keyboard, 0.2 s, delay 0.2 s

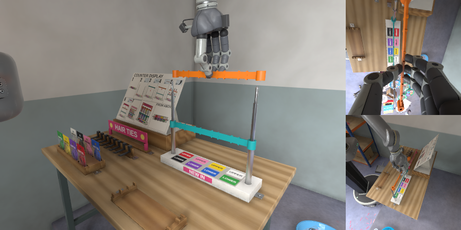R 122 19 639, 12 98 13, 67 -18 72, 0, tips 0 -12 175, 30 9 178, 0 9 178, -30 9 177. Base. Camera 375, 0 25 97, 100 1 0

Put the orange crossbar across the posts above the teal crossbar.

> a1 f1 s1
